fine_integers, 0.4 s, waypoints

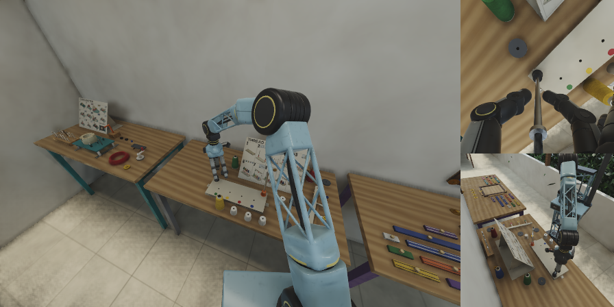R 736 326 142, 0 0 -100, -93 -37 0, 18, tips 0 -22 176, 30 124 157, 0 19 179, -30 122 159. Base. Camera 26 207 827, 77 3 -64, 3 -100 0
73564,32573,14225,25961,-17660,10,1808,0,-2194,17620,3034,12433,15713,0,1944,17851,-3034,12201,15945,0,0,0

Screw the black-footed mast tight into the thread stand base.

73558,32564,14235,25958,-17659,8,0,0,-1159,17620,3034,12384,15744,0,1436,17867,-3034,12465,15688,0,0,0
